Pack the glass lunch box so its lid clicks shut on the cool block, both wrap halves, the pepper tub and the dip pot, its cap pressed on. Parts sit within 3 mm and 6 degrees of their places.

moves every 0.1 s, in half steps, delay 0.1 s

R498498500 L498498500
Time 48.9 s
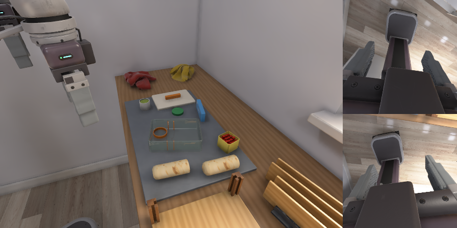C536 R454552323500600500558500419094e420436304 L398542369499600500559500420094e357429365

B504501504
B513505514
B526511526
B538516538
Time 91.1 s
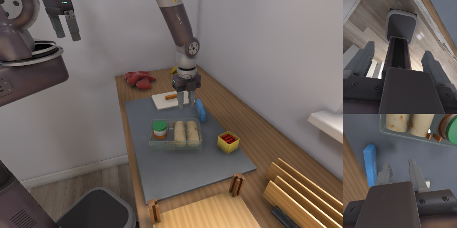C536 R512603403499600499405499468034e477486384 L399542431499600500583500444094e361429413

R564506562502534499500
R552506552501528498500
R539504538501520498500
R526502524503514497500
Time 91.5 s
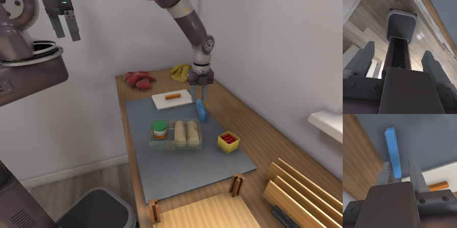C536 R526605415499600499400499491034e481498389 L399542431499600500583500444094e361429413

R511498512
hold
hold
R498498499500500500500
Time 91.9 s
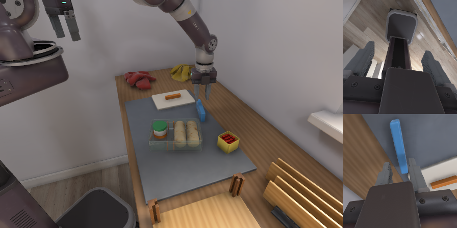C536 R528605417500600500400500496034e482502390 L399542430499600500583500444094e361429413

hold
hold
R496510486
R493520475500498500500
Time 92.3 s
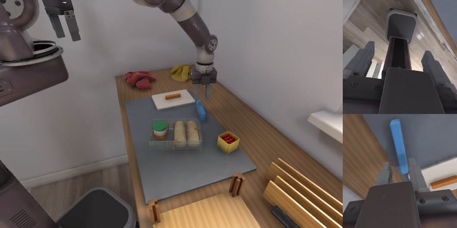C536 R528605417500600500400500496034e482502390 L399542431499600500583500444094e361429413

R495528474
R496530478
R498526487
R498516493
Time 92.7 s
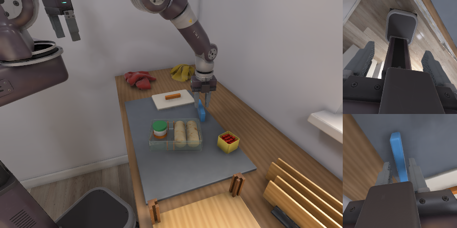C536 R528611413500600500400500495034e483505388 L399542430499600500583500444094e361429413

R497506495
hold
hold
R498498499500500500465
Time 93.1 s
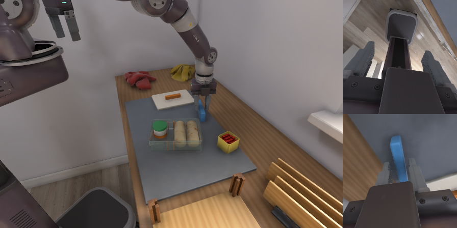C536 R528614412500600500400500495034e484507388 L399542431499600500583500444094e361429413

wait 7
R496498501
hold
hold
R496470499
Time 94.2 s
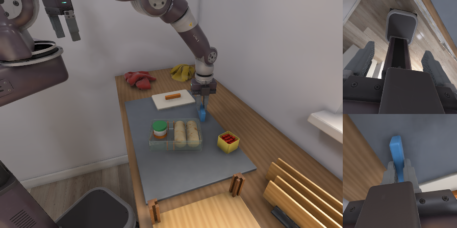C536 R528614412500600500400500495017e484507388 L399542430499600500583500444094e361429413

R494442498
R496420499
R490416491
R475430464498502499500
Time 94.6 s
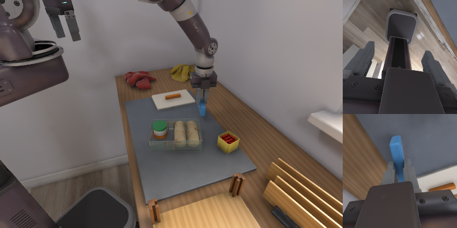C536 R527606412500600500400500495017e483498387 L399542431499600499583500444094e361429413

R458454434
R447480416500504500500
R439498406499506502500
R436506403
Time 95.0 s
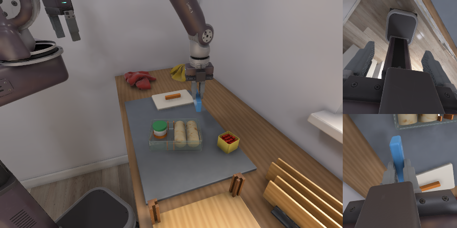C536 R521594402501600500400501496017e479482381 L399542431499600499583500444094e361429413

R438508405498504499500
R445506416498504499500
R453504431500504500500
R465504448
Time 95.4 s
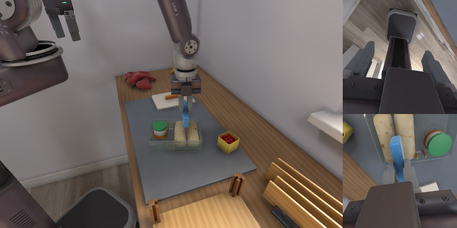C536 R507596380500600500400500500017e477476370 L399542430499600499583500444094e361429413

R477502464
R487500482
hold
hold
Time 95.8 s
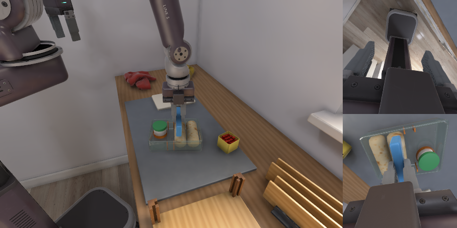C536 R502597372500600501400500501017e476474366 L399542430499600500583500444094e361429413

hold
R475500499499502498500
R455506498499500496500
R459518499499500496500
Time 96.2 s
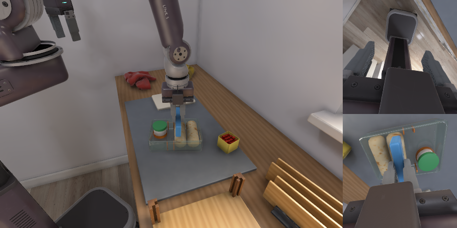C536 R500597372501600500400501501017e475474366 L399542430499600500583500444094e361429413

R475528499501500498500
R488536499
R496538499
R496534499
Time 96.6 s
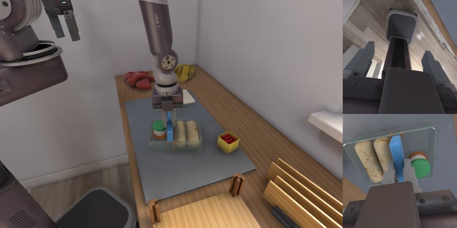C536 R494604371503600500400503501017e475478367 L398542430499600500583500444094e361429413

R498526501
R496518501
R496512499501500498510
R496506499501500498503
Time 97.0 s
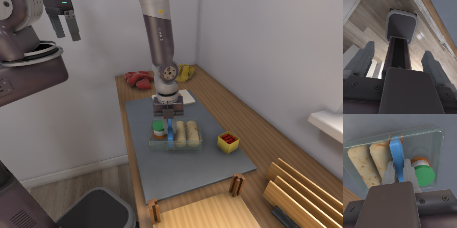C536 R494610372503600500400503501017e477484368 L399542431499600500583500444094e361429413

hold
R498498499
hold
hold
hold
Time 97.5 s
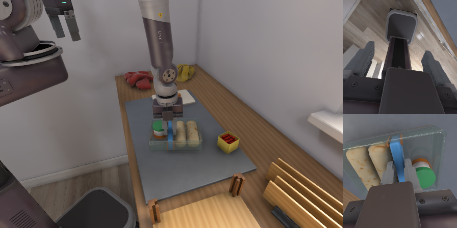C536 R494611371503600500400503501020e477485368 L399542430499600500583500444094e361429413

hold
R498468499
R507440498500496500540
R541446495499486502540
R578466489498474501539
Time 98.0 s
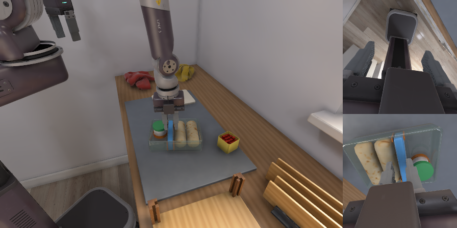C536 R496604371503600500400503498040e476480367 L399542431499600500583500444094e361429413

R606488486498468501500
R616504485499464502500
R619510484499462502500
R615510483499464502500
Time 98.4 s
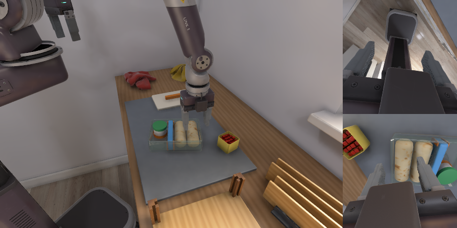C536 R520602368501600500404501474063e483482363 L399542430499600500583500444094e361429413

R602508485500468500500
R584506489501472498500
R563504491499480498500
R541502493499486498500
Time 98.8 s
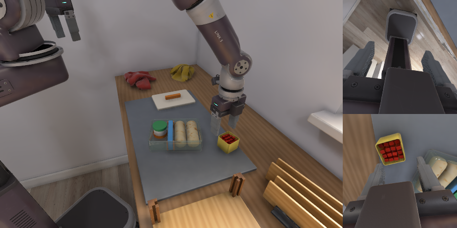C536 R539605365499600500411500454063e491496360 L399542430499600500583500444094e361429413

R520500497
hold
hold
R498496499500500500500
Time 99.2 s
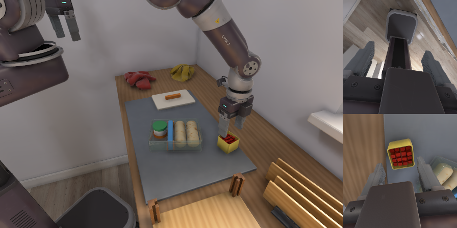C536 R545605364500600500414500448063e493500360 L399542431499600500583500444094e361429413

R498498499
hold
R498500499
R495514496
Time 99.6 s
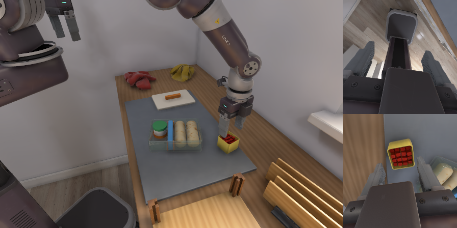C536 R545605364500600500414500448063e493501360 L399542430499600500583500444094e361429413

R493530494500498500500
R495532495
R497524497
R496512499
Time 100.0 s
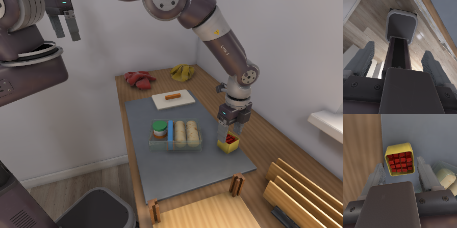C536 R544611363499600500415499448063e494505359 L399542430499600500583500444094e361429413

R498500499501500498500
R498496499
R496496499500500500488
hold
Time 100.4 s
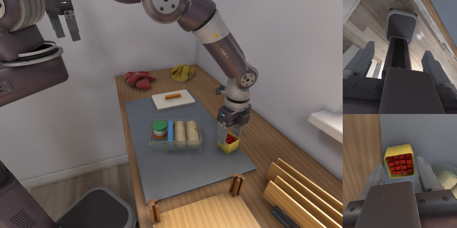C536 R544613363500600500415500448063e494507359 L399542431499600500583500444094e361429413

R498498499
hold
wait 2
R498470499501500498497
R498440499
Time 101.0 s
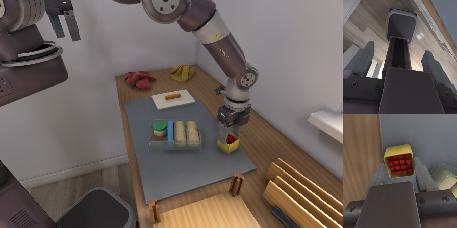C536 R544612363500600500415500448052e494507359 L399542430499600500583500444094e361429413

R492420500
R484416499499494502500
R452432501499478502500
R416456503499462502500
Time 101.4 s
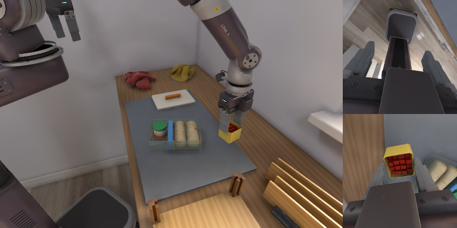C536 R543598363501600500416501446052e492492359 L399542430499600500583500444094e361429413

R393480505500452500500
R382498506500446500500
R378506505499444502500
R379508503499444502500e456470508
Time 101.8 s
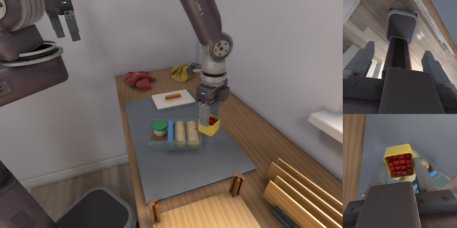C536 R523593364501600500439501421052e483477360 L399542431499600500583500444094e361429413

R382508504499446502500e458478509
R384506505499448502500e460482509
R399504505499454502500
R416504501499462502500
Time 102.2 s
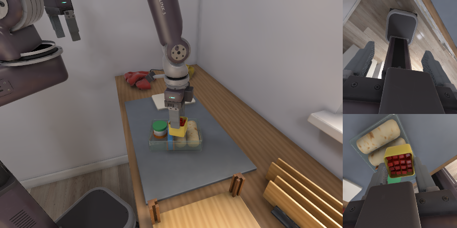C536 R501594366501600500470501404052e473471362 L399542430499600500583500444094e361428413

R439504501499472502500
R460502501499480502500
R479500500
R489498501
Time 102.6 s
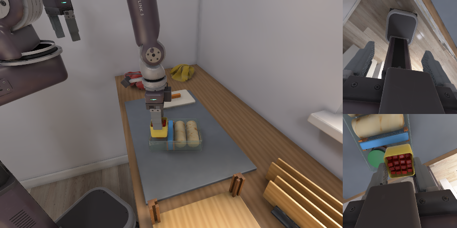C536 R484596366500600500498500400052e469470363 L399542430499600500583500444094e361428413

hold
R498498499
hold
hold
R498512501
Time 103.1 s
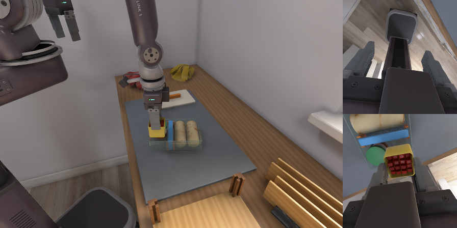C536 R483596366500600500499500400052e469470364 L399542430499600500583500444094e361428413

R498526501
R498534501e501536502 Le501500498
R498538501e494540500 Le499500502
R498534499e494536500 Le499500502
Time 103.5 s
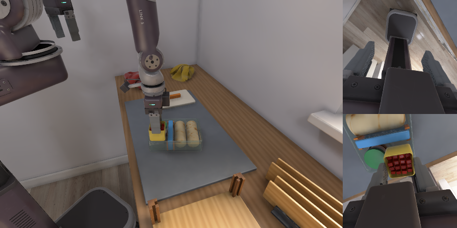C536 R483601367499600500499500400052e470475364 L399542430499600500583500444094e361428413

R498526499
R498520499
R496514499501500498505e498516499
R498506499e494508500 Le496504499
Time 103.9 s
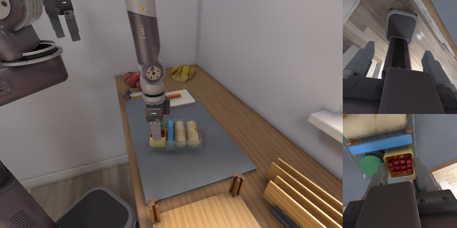C536 R483608367500600500499500400052e470482364 L399542430499600500583500444094e361428413

hold
hold
hold
hold
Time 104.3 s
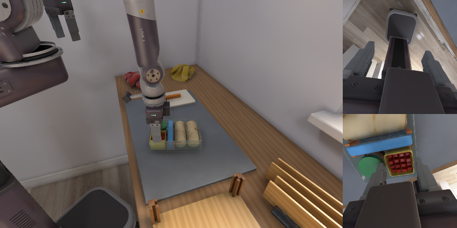C536 R483609367500600500499500400057e470483364 L399542430499600500583500444094e361429413

R498470508500498500500
R500444521500498500476
R506456558500494500500
R512482595500488500500
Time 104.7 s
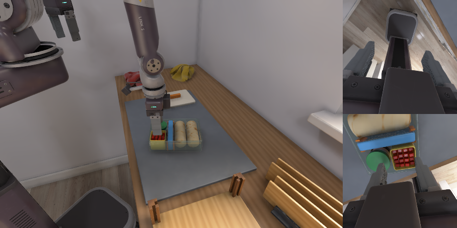C536 R484602370500600500500500400040e467477365 L399542430499600500583500444094e361429413

R517500615500486500500
R519508622500486500500
R519512624502486501500
R517510623502486501500
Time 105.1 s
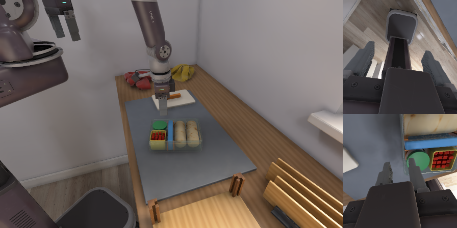C536 R489603395501600499510499401033e466479380 L399542431499600500583500444094e361429413

R515508623502486501500
R516510621502486501500
R517510621502486501500
R518510619504486501500
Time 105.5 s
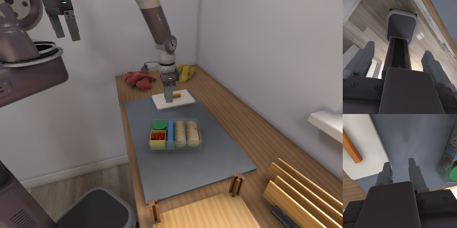C536 R493605421500600498520498402033e465488394 L399542431499600500583500444094e361429413

R515508608504488499500
R513506593502488499500
R509504569
R504502545502494499500
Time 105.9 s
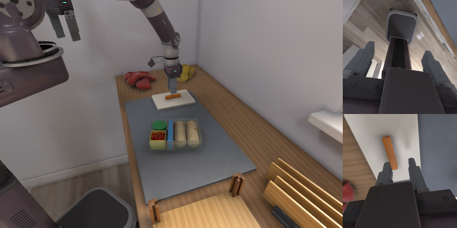C536 R497607441500600499528499404033e464499405 L399542431499600500583500444094e361429413

R502500523
hold
hold
hold
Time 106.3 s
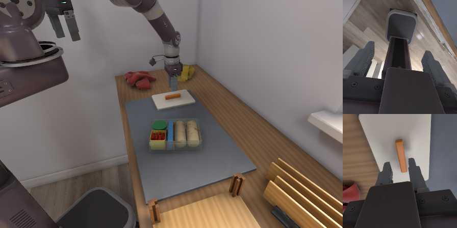C536 R498608447500600500531500405033e464503408 L399542431499600500583500444094e361429413

hold
hold
R501498498
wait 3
R497516495 Le511492505
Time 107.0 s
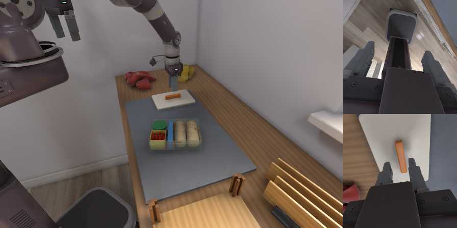C536 R498608447501600500531500405033e464503408 L399542431499600499583500444094e361429413

R498534493500502500500
R498542493
R497542497
R496530499
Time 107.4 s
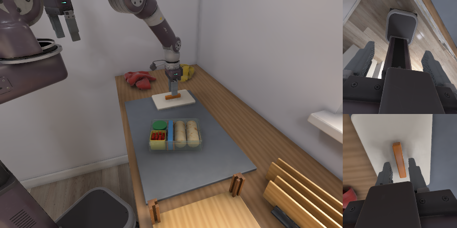C536 R498614446500600500530500405033e465509408 L399542431499600499583500444094e362428413

R496518499
R499508498
hold
R498498499
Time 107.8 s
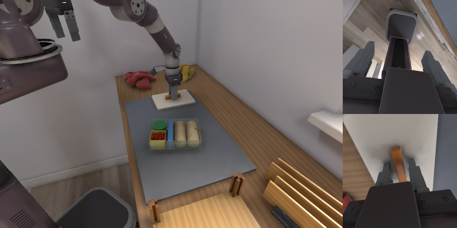C536 R498619446500600500530500405033e465513408 L398542431499600500583500444094e362428413

R498498499500500500466
hold
hold
hold
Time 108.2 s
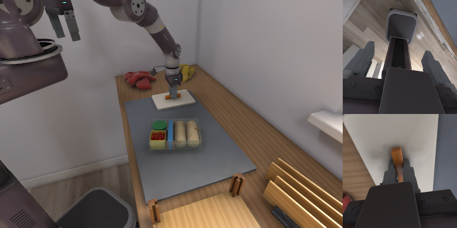C536 R498619446500600500530500405015e465514408 L399542431499600499583500444094e362428413

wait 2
R496468499
R497436497
R498416493
R499412483499502502500
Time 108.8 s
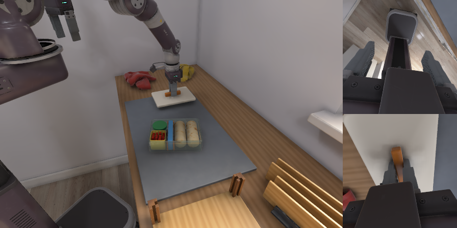C536 R498615446501600500530500405015e464507408 L399542431499600499583500444094e362428413

R498430448499510502500
R501460409498516499500
R503484387498518499500
R503496378498520501500
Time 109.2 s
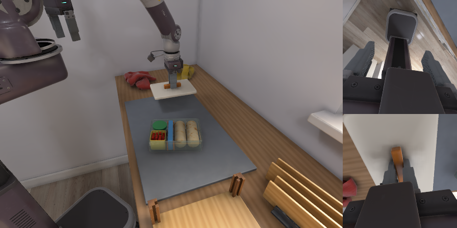C536 R497600438500600501525501403015e465490401 L398542431499600499583500444094e362428413

R502502376499522502500
R501504378498522499500
R501504388498518499500
R500502406498516499500
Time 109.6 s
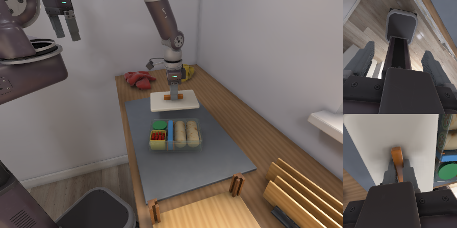C536 R498600409500600501508501400015e469482388 L399542430499600499583500444094e362428413

R499500431498512499500
R499500454498508499500
R499500475
R498498491
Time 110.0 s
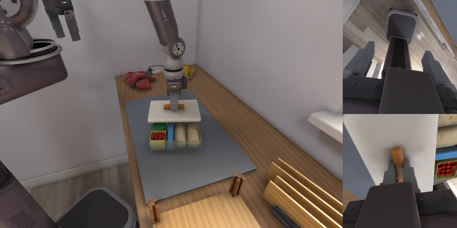C536 R499601394500600500499500400015e471480380 L399542430499600499583500444094e362428413

hold
hold
hold
hold
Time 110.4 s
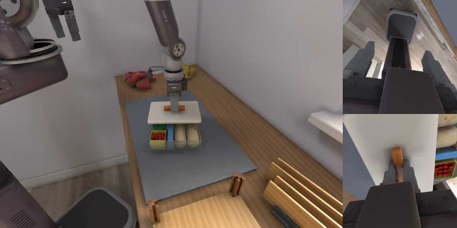C536 R499601393500600500499500400015e471480379 L399542431499600499583500444094e362428413

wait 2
R497498474
R497500445
R497502429
R498504427
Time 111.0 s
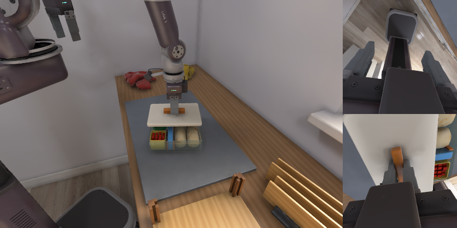C536 R499601389500600500499500400015e472480376 L399542431499600499583500444094e362428413

R498508441
R499514460
R499518481
R497518495
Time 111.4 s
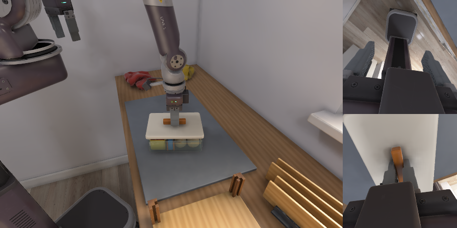C536 R498604374500600500499500400015e474481368 L399542430499600500583500444094e362428413

R498514499
R498512499
R496512499
R496516499
